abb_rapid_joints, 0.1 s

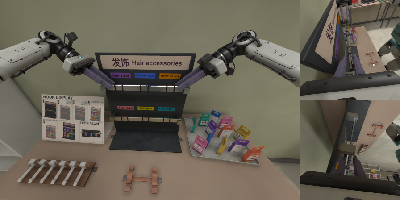R joints 100 36 -81 59 -47 84 -61, 581 -115 390, 1 75 -66, -100 1 0, 26. L joints 104 39 -88 46 -41 95 -74, 584 207 390, -1 -75 -66, -100 1 0, 26. Torso joints 356. Base. Head 2 33. Camera 159 3 586, 84 3 -55, 4 -100 0
T_ROB_R: MoveAbsJ [100.4,36.0,-81.1,59.2,-46.8,84.0,-60.9], vmax, fine, tool0;
T_ROB_R: g_MoveTo 25.6;
T_ROB_L: MoveAbsJ [103.7,38.8,-87.8,46.0,-41.0,94.9,-74.3], vmax, fine, tool0;
T_ROB_L: g_MoveTo 25.6;
Set_torso [356.3];
Set_base [0.0,0.0,0.0];
Set_head [2.2,33.1];

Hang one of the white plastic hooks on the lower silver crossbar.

T_ROB_R: MoveAbsJ [102.7,35.2,-80.4,56.4,-46.5,87.0,-60.4], vmax, fine, tool0;
T_ROB_L: MoveAbsJ [105.9,37.2,-87.3,41.8,-41.1,98.4,-74.1], vmax, fine, tool0;
